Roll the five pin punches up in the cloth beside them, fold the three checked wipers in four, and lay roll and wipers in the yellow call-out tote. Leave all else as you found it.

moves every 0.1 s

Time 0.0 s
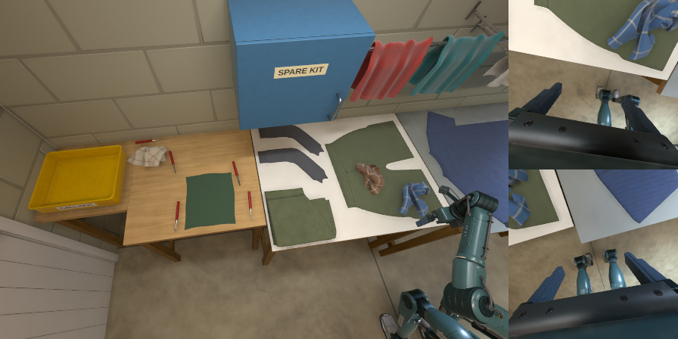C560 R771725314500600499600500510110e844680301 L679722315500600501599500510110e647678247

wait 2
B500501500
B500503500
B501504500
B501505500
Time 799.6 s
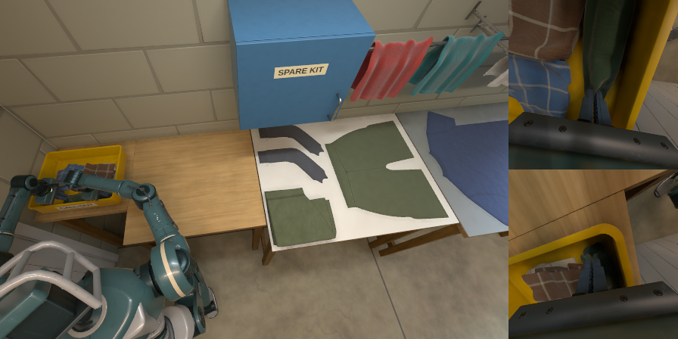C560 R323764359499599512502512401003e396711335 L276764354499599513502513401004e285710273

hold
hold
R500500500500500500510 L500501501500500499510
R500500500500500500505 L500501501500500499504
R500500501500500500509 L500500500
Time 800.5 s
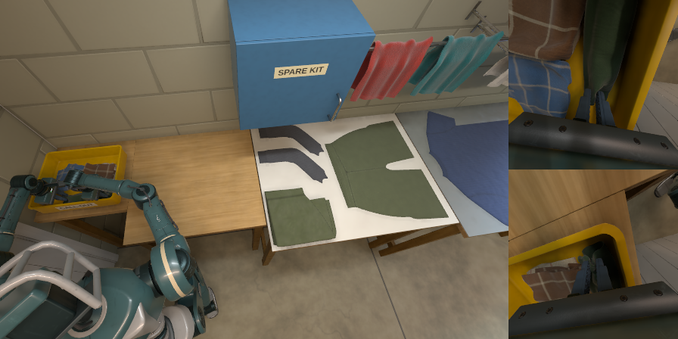C560 R323764359499599512502512401012e396711335 L276764355500599513502513401011e285710273

hold
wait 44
R500500500500500500506 L500500500500500500507
hold
hold
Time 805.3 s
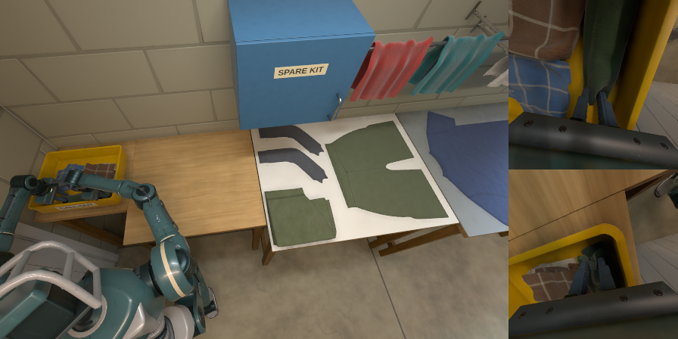C560 R323764359499599512502512401018e396711335 L276764355500599513502513401018e285710273

hold
hold
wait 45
R500497500 L500497500
R500493500 L500493500e499491501
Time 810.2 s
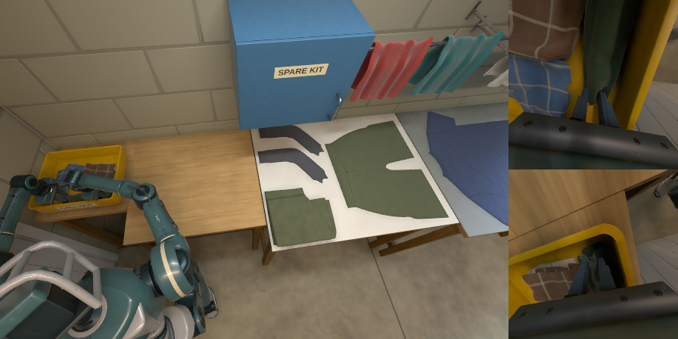C560 R323764359499599512502512401018e396711335 L276764355500599512502512401018e285709273

R500489500 L500489500e499491501
R500489500 L500488500
R500489500 L500489500500500500503
R500488501 L500489501
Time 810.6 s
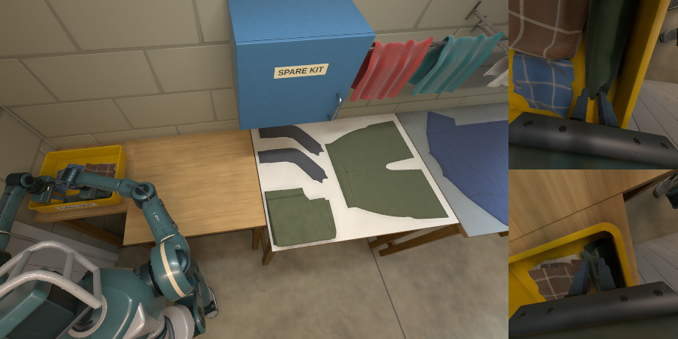C560 R323759359499599512502512401018e396709335 L276759355500599513502513401021e285706273

R500486501500500500508 L500487501499500500506
R500483501 L500483501
R500480501500500499512 L500480501500500500506
R500479501 L500479501
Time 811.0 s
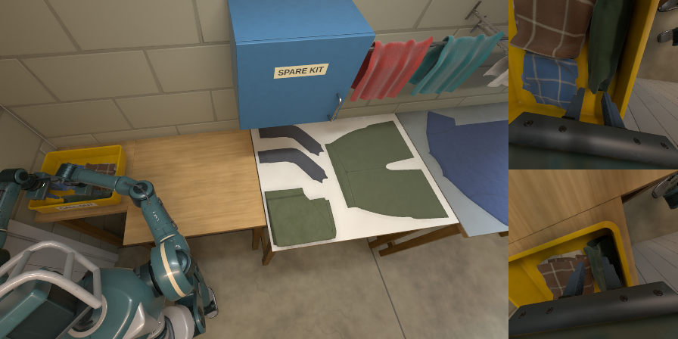C560 R323752360499599512502512401033e395705335 L276752355500599512502512401033e286703274

R500479500500499500507 L500479501500500500507
R500480501 L500479501
R500484501 L500484500
R500493500 L500493500
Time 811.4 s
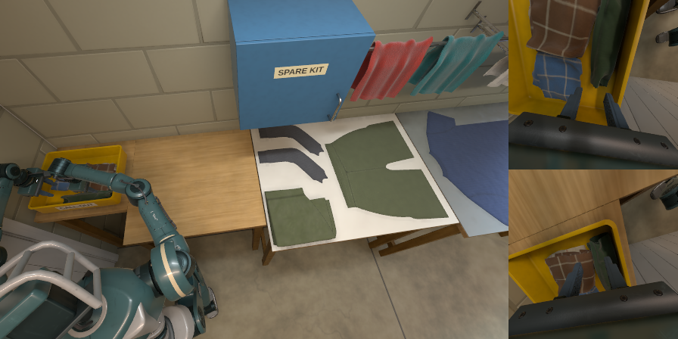C560 R323743360499599512503512401040e395700334 L276743355500599512502512401040e287699275

hold
hold
L500500500
R500499500500500500507 L500499500500500500507
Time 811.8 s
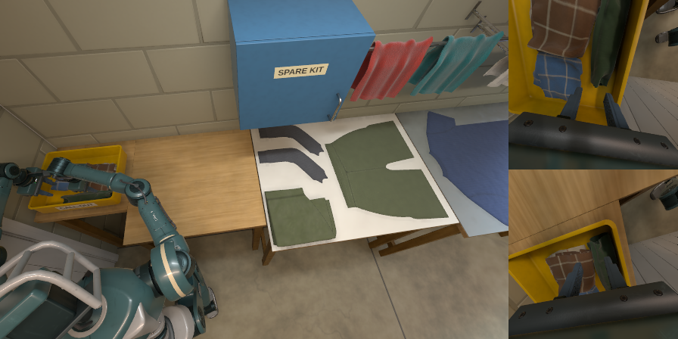C560 R323743360499599512503512401040e395700334 L276743356500599512502512401040e287699275

R503495499 L502495499
R508490498500500500512 L504491498500500500512
R513485497 L506486496
R516482495500500500507 L508482494500499500507
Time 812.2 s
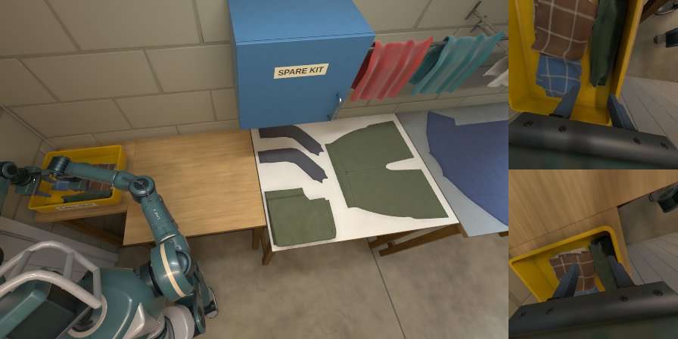C560 R327738359499599512503512401058e398699337 L278738354500599512502512401058e287697274

R519479494 L510479492
R523477493500500500507 L513477491500500500507e494488492
R527477493e527484512 L517477490
R530478492500500500507e533478512 L519477488500500500507
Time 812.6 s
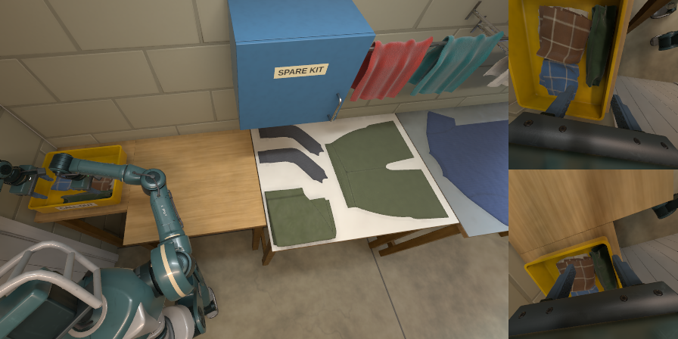C560 R337728356499599513503513401072e409694342 L285728350499599513503513401072e284693271

R533481491e535475510 L521479487
R536483490499500499507e537473507 L522481485500500500507
R538487489e540475505 L525484484
R541489489499501500507e541483505 L527485483499500500507
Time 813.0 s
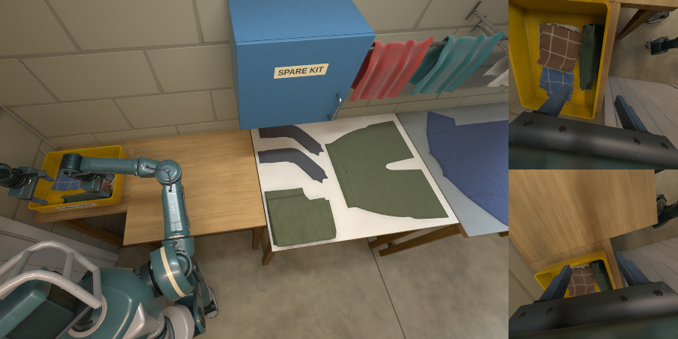C560 R353721351499599513503513401086e425683345 L295720343499599513503513401086e281689267

R541493489 L527489483
R540497490500500499507 L528492483500500500507
R539500490 L527495482e496491492
R537501490499500500507 L526497483500500500507e497489492
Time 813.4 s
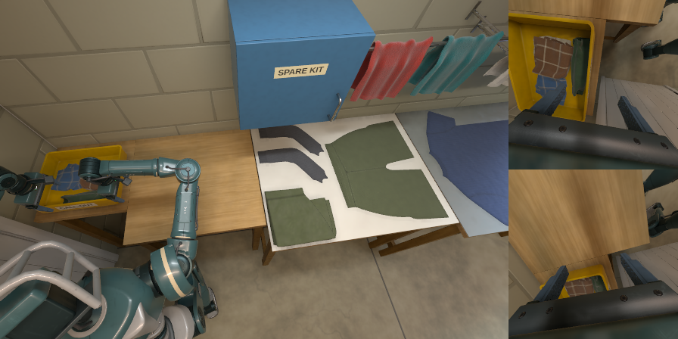C560 R371720346499599513503513401100e442682347 L307717336499599513503513401100e279687264

R534503492499500500500 L524499485e499495497
R529504493500500499507 L522500487499500500507e499497497
R523504494 L517501489e500498499
R517503496 L512501492
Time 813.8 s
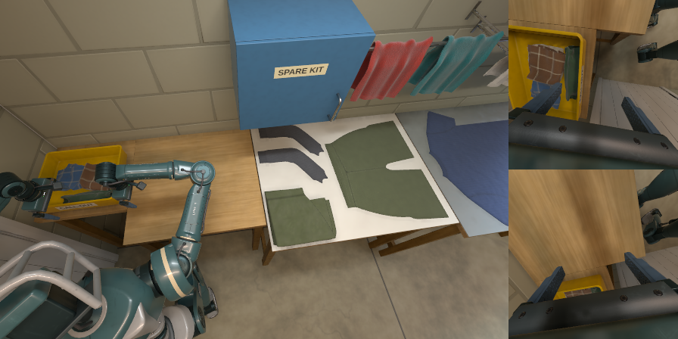C560 R382722343499599513503513401110e454684346 L316717330498599512503512401110e278685262

R509502498 L506501496
L502500499
hold
hold
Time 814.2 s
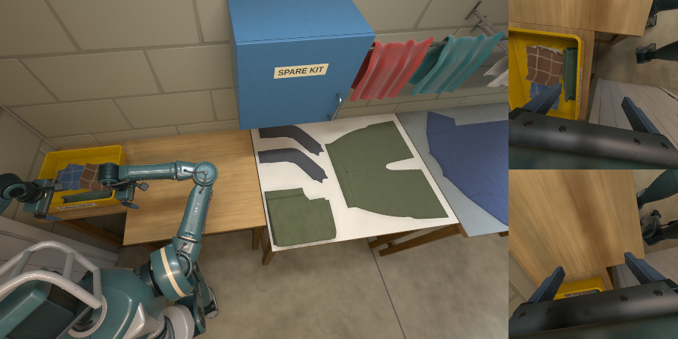C560 R384722343500599512503512401110e457684345 L317717329499599512503512401110e278685262

hold
hold
hold
hold
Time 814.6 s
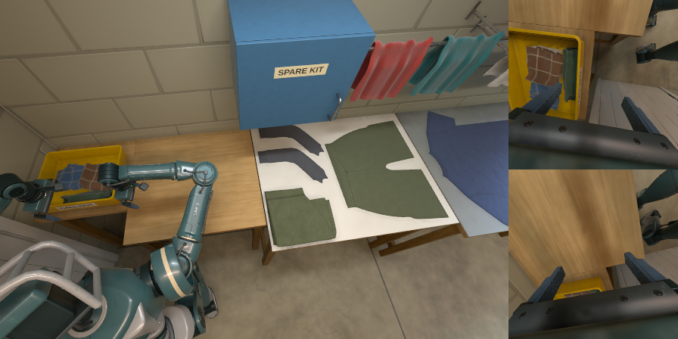C560 R384722343500599512503512401110e457684345 L317717330499599512503512401110e278685262

done
